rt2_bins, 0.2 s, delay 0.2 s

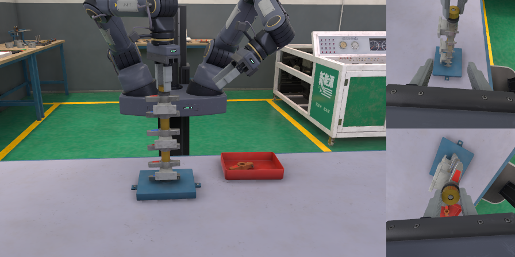R 571 -28 333, 0 0 -100, -85 -52 0, 31. L 566 134 343, 1 -77 -64, -100 -2 0, 62. Base. Camera 1557 -2 548, -94 6 -33, 6 100 0

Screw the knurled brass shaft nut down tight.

0 128 128 128 128 128 47 255 128 128 128 128 128 128 110 128 128 128
